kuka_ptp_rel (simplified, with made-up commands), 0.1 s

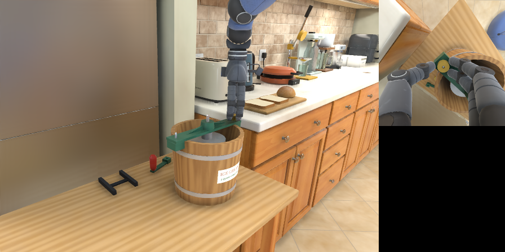R joints -8 145 -40 99 -31 48 1, 476 -855 244, -1 1 -100, -29 96 1, 28, tips 0 -26 177, 15 25 178, -15 24 178. Torso joints 492. Base. Camera 290 38 513, 34 -88 -34, -93 -37 2

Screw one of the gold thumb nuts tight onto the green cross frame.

PTP_REL {A1 -0.45, A2 0.49, A3 -0.68, A4 0.05, A5 1.65, A6 0.34, A7 -9.84}
GRIP(28.2)
